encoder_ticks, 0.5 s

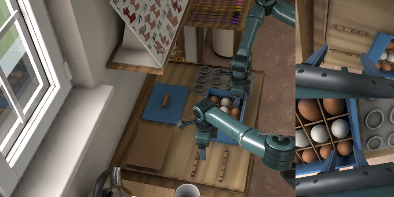R joints 104 40 -115 114 -86 71 -98, 405 -151 72, 0 0 -100, -19 -98 0, 42. L joints 106 27 -110 79 -74 80 -143, 539 144 139, 0 0 -100, -19 -98 0, 86. Torso joints 397. Base. Camera 513 1111 1428, 15 -68 -72, -99 -10 -11
3233,2503,739,3347,1065,2856,938,42,3250,2351,793,2943,1211,2963,423,86,397,0,0,2048

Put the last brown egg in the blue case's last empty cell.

3281,2515,779,3347,1126,2914,918,43,3250,2350,793,2942,1211,2963,422,86,397,0,0,2048
